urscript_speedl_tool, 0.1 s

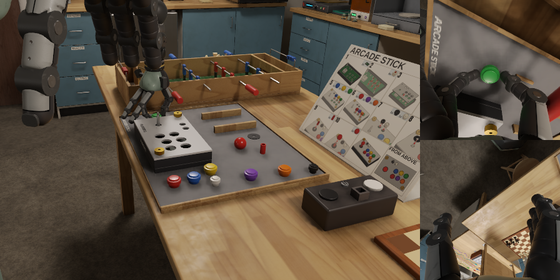R -92 90 311, 0 100 0, 23 0 97, 126, tips 0 -75 145, 23 74 147, 0 74 147, -23 74 147. L -161 471 1157, 0 100 0, 75 1 66, 33, tips 0 26 145, 23 -102 129, 0 -24 147, -23 -103 129. Base. Camera 507, 1 44 90, 100 -2 0

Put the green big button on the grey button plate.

speedl(in_tool([0.000, 0.000, 0.000, 0.00, 0.00, 0.00]), a=5) # right
rq_move(0) # right
set_thumb([0.000, 0.000, 0.000]) # right
set_index([0.000, 0.000, 0.000]) # right
set_middle([0.000, 0.000, 0.000]) # right
set_ring([0.000, 0.000, 0.000]) # right
speedl(in_tool([-0.004, -0.002, -0.016, 0.00, 0.00, 0.00]), a=5) # left
rq_move(224) # left
set_thumb([0.000, -0.012, 0.000]) # left
set_index([0.000, 0.000, 0.000]) # left
set_middle([0.000, 0.011, 0.000]) # left
set_ring([0.000, 0.000, 0.000]) # left
set_base([0.000, 0.000, 0.00])
